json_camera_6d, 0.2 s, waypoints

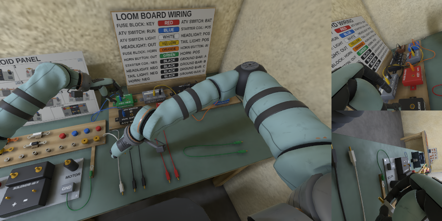R -153 139 475, -22 30 93, -82 46 -35, 0, tips 14 30 90, 15 48 91, 6 38 52. L -194 -51 538, 36 65 66, -62 70 -35, 13, tips 13 -22 104, 13 -57 105, 6 -37 63. Base. Head -16 43. Camera 545, 3 -67 -74
{"right": {"position": [-0.153, 0.139, 0.475], "rotation": [0.530, 0.836, -0.140, -0.818, 0.460, -0.345], "gripper": 0.000, "thumb": [0.014, 0.030, 0.090], "index": [0.015, 0.048, 0.091], "middle": [0.006, 0.038, 0.052]}, "left": {"position": [-0.194, -0.051, 0.538], "rotation": [0.698, 0.281, -0.659, -0.617, 0.704, -0.353], "gripper": 0.013, "thumb": [0.013, -0.022, 0.104], "index": [0.013, -0.057, 0.105], "middle": [0.006, -0.037, 0.063]}, "base": [0.000, 0.000, 0.000], "head": [-0.279, 0.751]}

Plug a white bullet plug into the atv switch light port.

{"right": {"position": [-0.137, 0.099, 0.493], "rotation": [0.578, 0.816, 0.015, -0.764, 0.547, -0.343], "gripper": 0.000, "thumb": [0.017, 0.047, 0.079], "index": [0.020, 0.031, 0.080], "middle": [0.006, 0.038, 0.052]}, "left": {"position": [-0.178, -0.027, 0.513], "rotation": [0.587, 0.273, -0.762, -0.665, 0.699, -0.262], "gripper": 0.012, "thumb": [0.013, -0.021, 0.104], "index": [0.013, -0.057, 0.105], "middle": [0.005, -0.037, 0.063]}, "base": [0.000, 0.000, 0.000], "head": [-0.282, 0.751]}
